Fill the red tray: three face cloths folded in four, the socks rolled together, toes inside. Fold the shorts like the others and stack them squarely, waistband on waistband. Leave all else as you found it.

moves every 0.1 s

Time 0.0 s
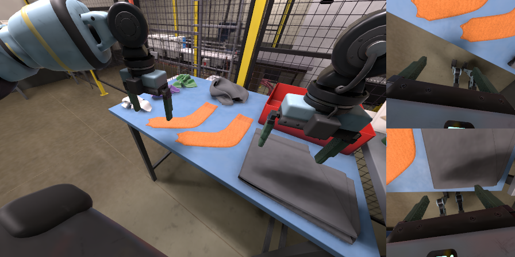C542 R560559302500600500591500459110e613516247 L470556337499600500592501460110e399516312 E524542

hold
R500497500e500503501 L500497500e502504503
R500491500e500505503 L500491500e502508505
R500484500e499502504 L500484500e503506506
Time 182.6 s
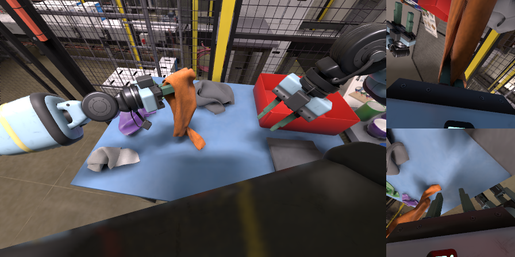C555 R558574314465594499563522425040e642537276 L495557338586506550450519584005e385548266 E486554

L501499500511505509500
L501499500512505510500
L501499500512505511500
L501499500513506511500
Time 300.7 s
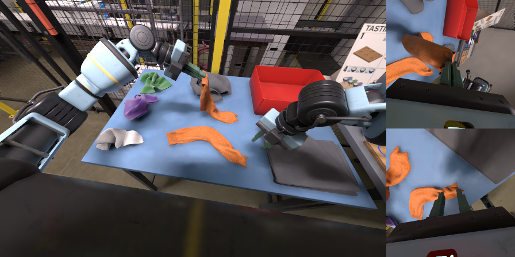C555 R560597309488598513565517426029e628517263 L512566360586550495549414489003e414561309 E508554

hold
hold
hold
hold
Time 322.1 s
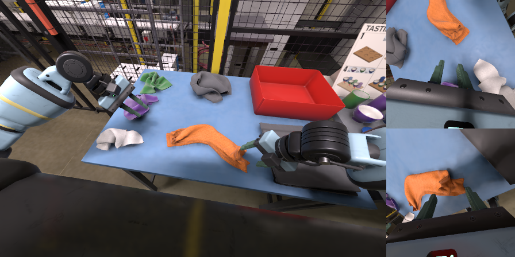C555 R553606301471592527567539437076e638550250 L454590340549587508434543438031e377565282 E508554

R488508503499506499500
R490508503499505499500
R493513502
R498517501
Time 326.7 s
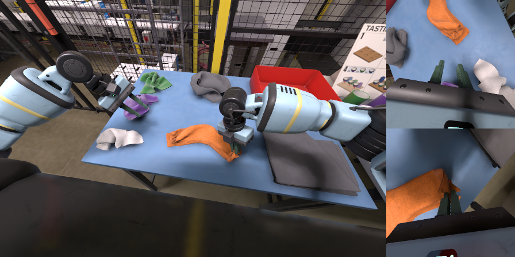C555 R545613309525593473564463433004e600551288 L454590340549587508434543438031e377565281 E508554

R496502505490499490500e469488515
R496501505490500490500e467489514
R497502505490500490500e467491512
R497504505491500491500e468493510
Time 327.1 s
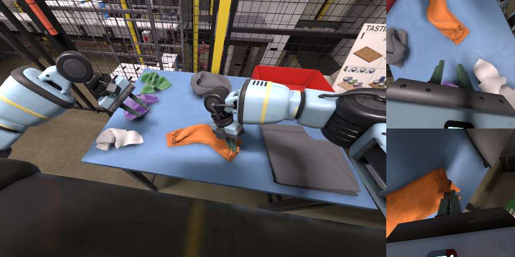C555 R543614311539582459557443440004e586546294 L454589340549587508434543438031e377565281 E508554

R496505504492500492500e469497507
R496506504492500492500e467499506
R497506504492500493500e469501504
R498504503495500496500e481502502
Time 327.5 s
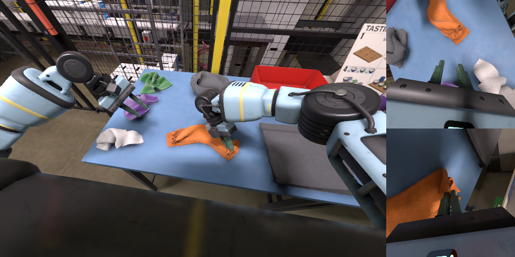C555 R542617313547572450550431448004e572546297 L454590340549587508434543438031e377565281 E508554

hold
hold
hold
hold
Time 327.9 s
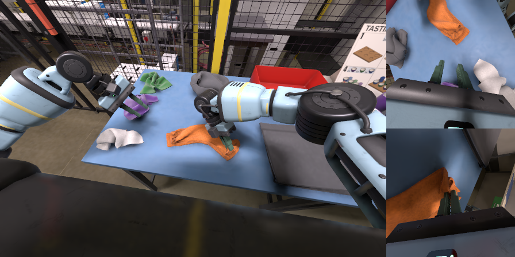C555 R542617313548572450550431448004e570546297 L454590340549587508434543438031e377565282 E508554

R497500505
R494500509e486498501
R494501508e485496501
R496501505e489498501
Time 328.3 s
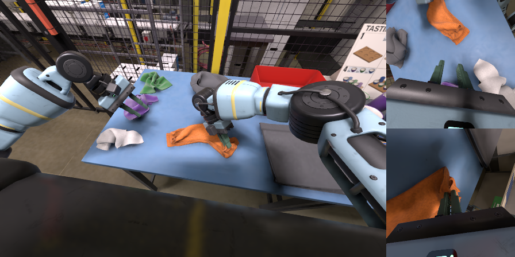C555 R540617316548572449550430448004e566545297 L454590340549587508434543438031e377565281 E508554

R497502503
R497503503
hold
R499501501
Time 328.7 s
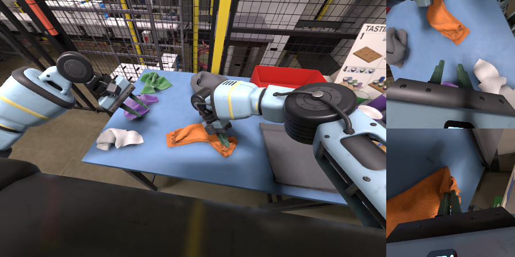C555 R539618317548572450550430448004e563546297 L454590340549587508434543438031e377565282 E508554

hold
hold
R500499500500500500510
R499499501500500500514
R499499502
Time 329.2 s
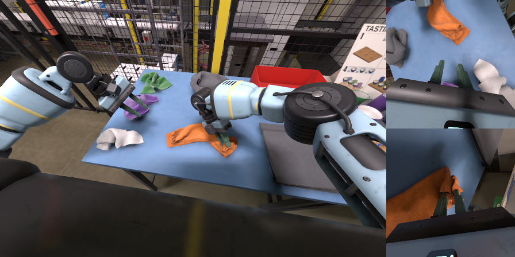C555 R538618318548572450550431448018e563546297 L454590340549587508434543438031e377565282 E508554

R498499502
R497497504
R494495506
R493495507
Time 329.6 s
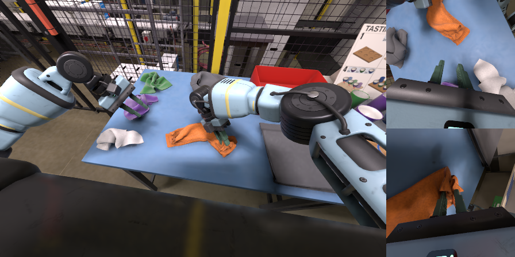C555 R537617320548572449550430448018e561546297 L454590340549587508434543438031e377565282 E508554

R493495507500500500503
R493495507
R493494507501500500503
R497493504505500504500
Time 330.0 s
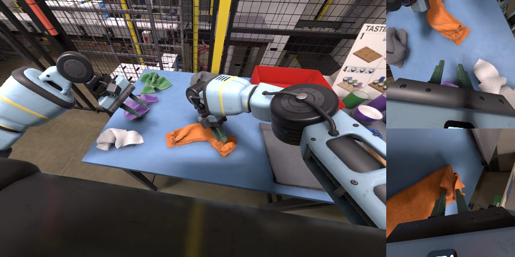C555 R534614323548572450550431448024e556546297 L454590340549587508434543438031e377565282 E508554

R501490500509500508503
R503489498510500510500
R502489497510500510503
R502489497510500510500
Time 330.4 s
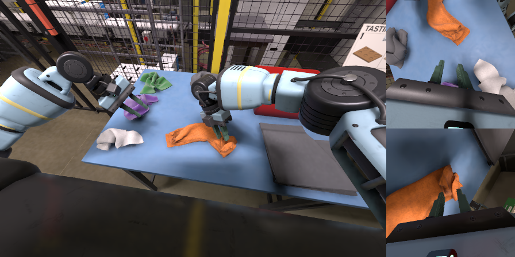C555 R534610322537584461558446439030e570537298 L454590340549587508434543438031e376565282 E508554

R503489498510500510505
R506493495511501511500
R508497492512501512505e540486490
R509499491512500512500e540487487
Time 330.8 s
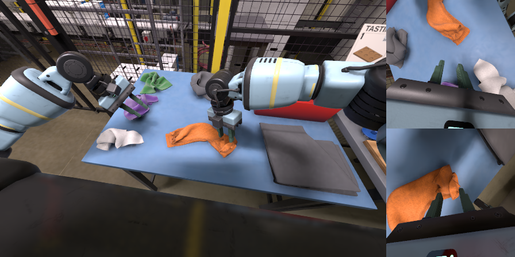C555 R537607320522595477565468431040e587529294 L454590340549587508435543438031e377565281 E508554

R509498491512500511505
R509498491512500511500
R509499490511500512505
R509498491511500512500
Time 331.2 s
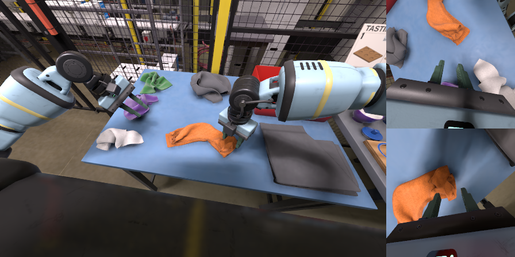C555 R541606316505600495569493428050e604527286 L454590340549587508435543438031e377565281 E508554

R509498491512500511505
R509499491512500511500
R508499491511500511500
R505500494507500507500
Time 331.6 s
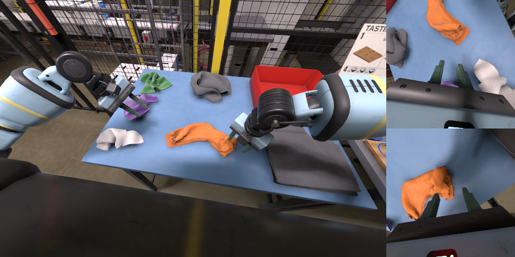C555 R544605312488598513568518429055e619528276 L454590340549587508435543438031e377565281 E508554

hold
hold
hold
R498505502503500504500
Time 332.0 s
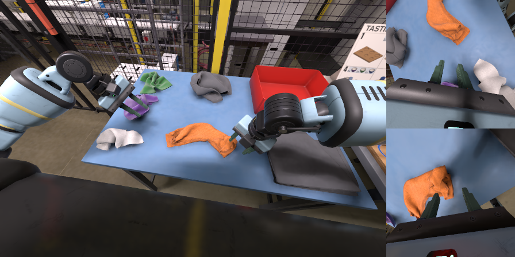C555 R545605311486598515568521429055e621529274 L454590340549587508434543438031e377565281 E508554

R495510505507500507500
R494512506509500508500
R494512506509500509500
R495512505509500509500
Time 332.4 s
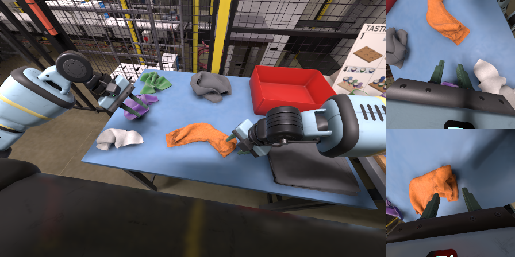C555 R542610314474593527564537433055e624535271 L454590340549587508434543438031e377565281 E508554

R495512505508501508500
R495511505505500505500e500510499
R495511505
R495511505
